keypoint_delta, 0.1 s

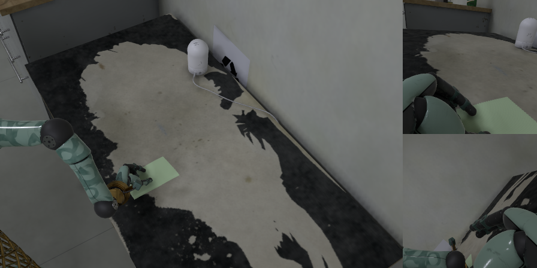R -324 888 356, -2 -15 99, 100 6 3, 81, tips 13 -10 103, 18 89 104, 3 90 105. L -151 1041 717, 66 62 41, 51 2 -86, 15, tips 14 -20 104, 13 -58 105, 5 -37 58. Camera 1051, 0 77 64, 100 -1 0

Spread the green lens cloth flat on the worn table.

R500500500500500500500500500 L500500498499500505503500497t499497500i500503500m500500500
